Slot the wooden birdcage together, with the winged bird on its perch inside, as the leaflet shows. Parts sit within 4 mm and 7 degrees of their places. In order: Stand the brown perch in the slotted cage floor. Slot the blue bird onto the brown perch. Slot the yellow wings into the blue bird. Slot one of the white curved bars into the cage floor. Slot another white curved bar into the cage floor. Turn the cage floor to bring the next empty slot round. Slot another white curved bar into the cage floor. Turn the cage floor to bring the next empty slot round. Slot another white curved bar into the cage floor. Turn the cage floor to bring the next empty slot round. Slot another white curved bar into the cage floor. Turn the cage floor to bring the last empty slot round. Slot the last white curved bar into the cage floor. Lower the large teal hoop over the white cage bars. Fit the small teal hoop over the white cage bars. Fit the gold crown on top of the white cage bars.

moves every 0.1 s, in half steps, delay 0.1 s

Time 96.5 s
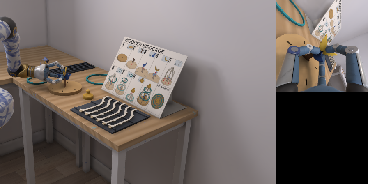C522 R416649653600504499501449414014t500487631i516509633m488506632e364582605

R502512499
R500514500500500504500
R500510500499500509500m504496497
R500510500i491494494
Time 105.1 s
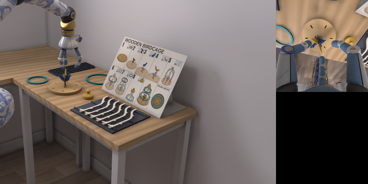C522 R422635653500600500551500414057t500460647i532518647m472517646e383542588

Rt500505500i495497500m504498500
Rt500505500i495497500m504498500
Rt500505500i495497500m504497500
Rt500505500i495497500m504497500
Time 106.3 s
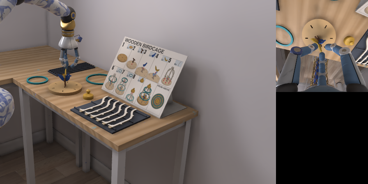C522 R422635653500600500551500414021t500479647i515509647m485509647e383542588

Rt500505500i495497500m504497500
Rt500505500i495497500m504497500
Rt500505500i495497500m505498500
Rt500505500i495497499m505498500
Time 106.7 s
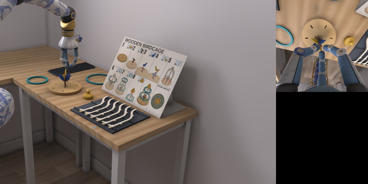C522 R422635653500600500551500414009t500486647i509506647m490506647e383542588

Rt500505500i495497499m505497500
Rt500505500m504497500
Rt500506500m504498499
Rt500505497i493496496m507496496
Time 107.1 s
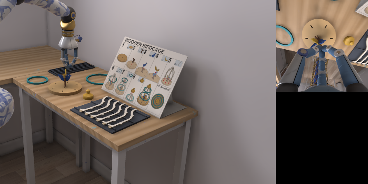C522 R422635653500600500551500414000t500491647i506503648m493504648e383542588

R500500500t500505497m508496496
R501514502t500505497
R503528503500502500500
R503532501
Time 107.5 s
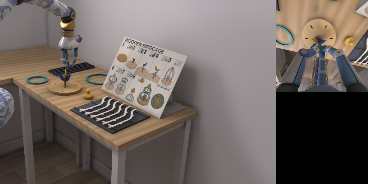C522 R422636654500600500551500414000t500492647i506503648m494503648e383543589

R502528499
R500522500
R500518500m507496496
R500512500
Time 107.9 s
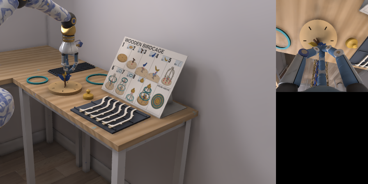C522 R422642654500600500551500414000t500492647i506503648m494503648e384546590

R500508500t500505498m506496496
R500508500i494496496
R502510499
R502510499t500508496i488493493m511494494
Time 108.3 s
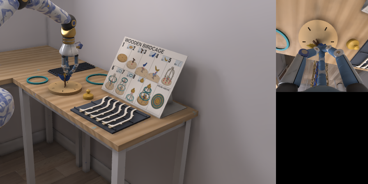C522 R422644654500600500551500414000t500493647i506503648m494503647e384547591

R502510499t500506497i489494495m509495495
R500510500t500506497
R500510500m510495495
Ri489494494
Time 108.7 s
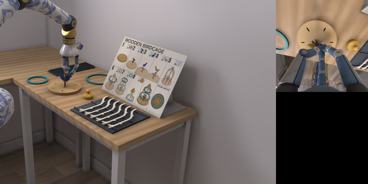C522 R423645654500600500551500414000t500493647i506503648m495502647e385547591

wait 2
R499506498t500505497i491495494m508496495
R499502498t500497499i499500497m500501498
R498498501t500488500i509506499m490507500
R498494501t500485500i513508499m486509500
